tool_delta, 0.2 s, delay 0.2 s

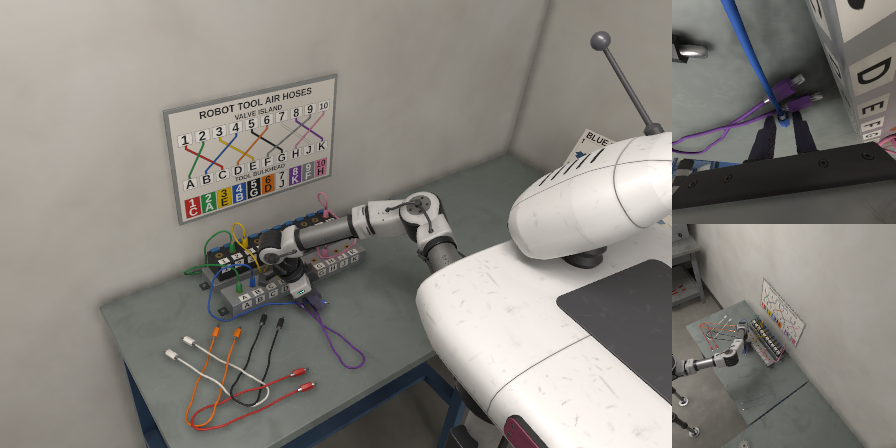R 11 1006 1020, 50 86 12, -22 -1 98, 24. Base. Camera 1025, 3 60 80, 100 -6 0

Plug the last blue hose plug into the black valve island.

R503500498500500500500 B500500500
